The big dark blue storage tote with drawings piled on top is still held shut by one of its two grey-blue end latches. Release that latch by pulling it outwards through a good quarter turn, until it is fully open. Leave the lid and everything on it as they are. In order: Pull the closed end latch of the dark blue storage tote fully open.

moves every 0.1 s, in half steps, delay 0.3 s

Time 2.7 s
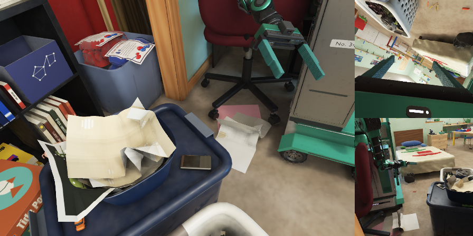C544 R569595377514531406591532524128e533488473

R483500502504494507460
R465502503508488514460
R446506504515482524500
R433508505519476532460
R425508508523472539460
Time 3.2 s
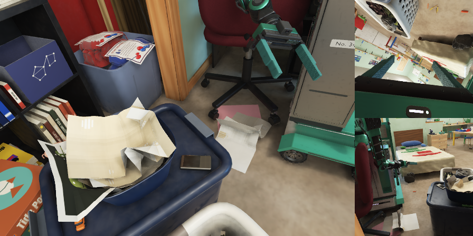C544 R567595377515533407590535527128e533487473

R416510510527468546460e520420431
R416512510530464549460
R416512510531462550460
R415512512531460553483
R413514513532460555500
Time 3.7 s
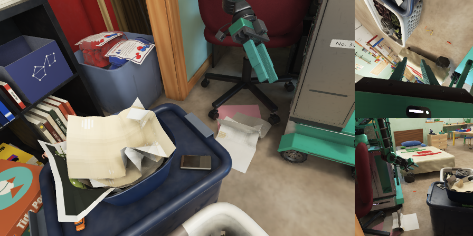C544 R548598379522556420564553555031e537465459

R409516512535458558500
R409518512534460556500e537482408
R408522507534460556500
R411530507532460555500
R416538502531462553500
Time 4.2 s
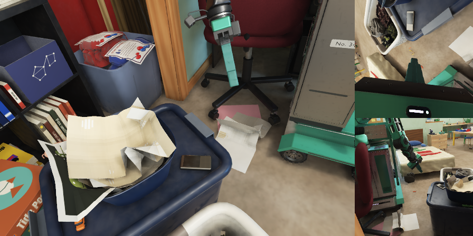C544 R524601383512584447511552585000e547448437

R422550499530464552500
R434558494528468548500
R442566491526472542500
R454564489520476533500e506586437
R463558490515482524500
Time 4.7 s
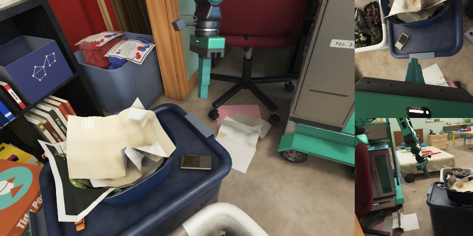C544 R502611383484594470462522590000e556450414

R475546494509492516500
R483534497504498507500
R493518498500500503500
hold
hold
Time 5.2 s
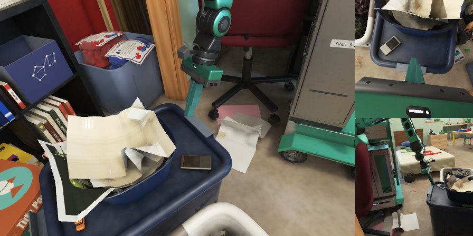C544 R492624380468592479446501584000e560465399

hold
hold
hold
R503498500
hold
